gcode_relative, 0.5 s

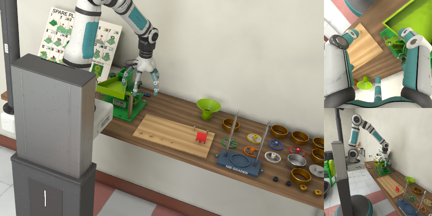R 425 -125 205, 0 0 -100, 100 1 0, 141, tips 0 -79 147, 77 -25 147, 46 64 147, -46 64 147, -77 -25 146. Base. Camera -1106 -655 1119, 82 22 -53, 34 -93 13

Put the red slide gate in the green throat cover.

G91 G1 X0.0 Y0.0 Z0.0 A0.0 B0.0 C0.0 S158.1
M100 (thumb) 0.0 -7.4 -0.5
M100 (index) 27.0 -8.7 -14.1
M100 (middle) 5.2 6.9 -1.4
M100 (ring) -4.3 5.7 -0.5
M100 (little) -25.8 -8.1 -14.6
